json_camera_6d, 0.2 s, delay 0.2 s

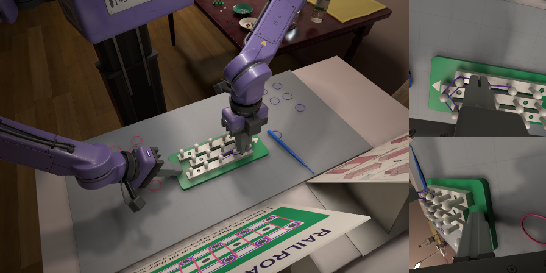R -74 84 669, 72 12 69, -55 69 46, 0. L 96 24 659, 6 71 71, -90 34 -26, 2. Base. Camera 612, -1 -61 -79
{"right": {"position": [-0.074, 0.084, 0.669], "rotation": [0.424, 0.710, -0.563, -0.552, 0.695, 0.461], "gripper": 0.000}, "left": {"position": [0.096, 0.024, 0.659], "rotation": [0.421, 0.622, -0.660, -0.905, 0.339, -0.259], "gripper": 0.002}, "base": [0.000, 0.000, 0.000]}

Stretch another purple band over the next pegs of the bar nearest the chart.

{"right": {"position": [-0.074, 0.089, 0.677], "rotation": [0.425, 0.713, -0.558, -0.565, 0.691, 0.452], "gripper": 0.000}, "left": {"position": [0.104, 0.039, 0.677], "rotation": [0.421, 0.623, -0.659, -0.904, 0.343, -0.254], "gripper": 0.003}, "base": [0.000, 0.000, 0.000]}
